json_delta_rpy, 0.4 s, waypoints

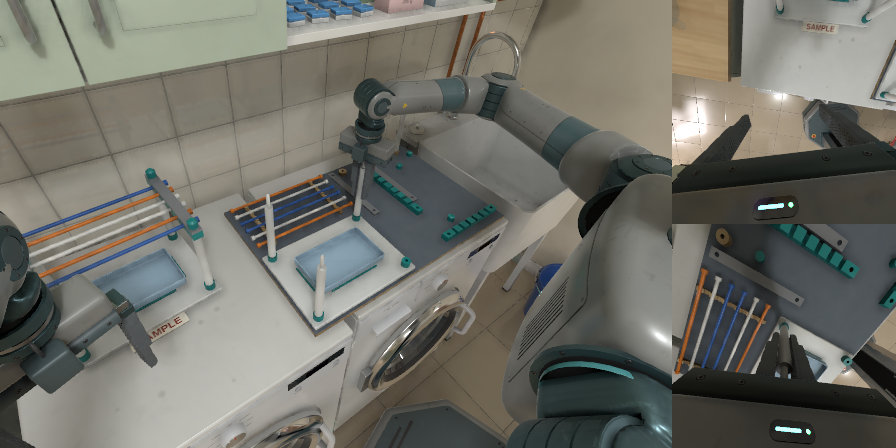R 579 -255 123, 0 0 -100, -100 -4 0, 18. L 532 435 264, 0 0 -100, 0 -100 0, 128. Base. Camera 232 421 736, 37 -61 -70, -81 -58 7

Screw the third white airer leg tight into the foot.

{"right": {"position": {"x": 0.2, "y": -0.9, "z": 1.1}, "rotation": {"roll": 0.0, "pitch": 0.1, "yaw": 52.7}, "grip": 0.25}, "left": {"position": {"x": 0.2, "y": -0.7, "z": 0.2}, "rotation": {"roll": 0.1, "pitch": -0.1, "yaw": 0.0}}, "base": {"forward": -0.1, "left": -0.1, "turn_left": 0.0}}
